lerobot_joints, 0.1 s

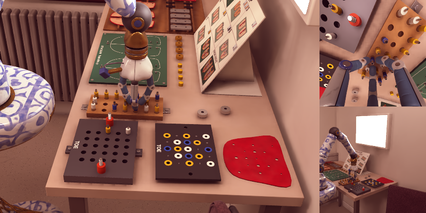R joints -5 25 2 116 -1 39 -81, 462 49 50, 0 0 -100, 3 100 0, 16, tips 0 -15 146, 14 8 147, -14 8 147. Torso joints 531. Base. Camera 513 -882 702, 1 81 -58, 100 1 4
{"j1.pos": -5.3, "j2.pos": 24.9, "j3.pos": 1.7, "j4.pos": 116.5, "j5.pos": -0.8, "j6.pos": 38.6, "j7.pos": -80.5, "grip.pos": 11, "thumb_x.pos": 0.0, "thumb_y.pos": -15.5, "thumb_z.pos": 146.2, "index_x.pos": 14.1, "index_y.pos": 8.1, "index_z.pos": 147.0, "middle_x.pos": -14.0, "middle_y.pos": 7.9, "middle_z.pos": 146.7, "t1.pos": 531.4, "forward.pos": 0.0, "left.pos": 0.0, "turn_left.pos": 0.0}

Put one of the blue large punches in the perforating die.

{"j1.pos": -6.0, "j2.pos": 26.2, "j3.pos": 0.9, "j4.pos": 116.8, "j5.pos": -0.3, "j6.pos": 37.1, "j7.pos": -81.1, "grip.pos": 11, "thumb_x.pos": 0.0, "thumb_y.pos": -15.5, "thumb_z.pos": 146.2, "index_x.pos": 14.3, "index_y.pos": 8.3, "index_z.pos": 147.1, "middle_x.pos": -14.1, "middle_y.pos": 7.9, "middle_z.pos": 146.7, "t1.pos": 531.4, "forward.pos": -0.1, "left.pos": 0.0, "turn_left.pos": 0.0}
